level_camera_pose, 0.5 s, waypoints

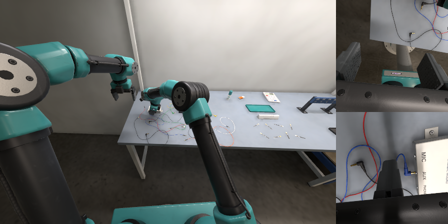R -126 618 654, -30 95 0, 4 1 100, 0. L -246 391 546, 0 100 0, 100 0 -2, 94. Camera 657, 0 68 73, 100 0 0
R468655414470595500504501600000 L438598386500600500600500498094

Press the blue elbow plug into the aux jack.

R469658415
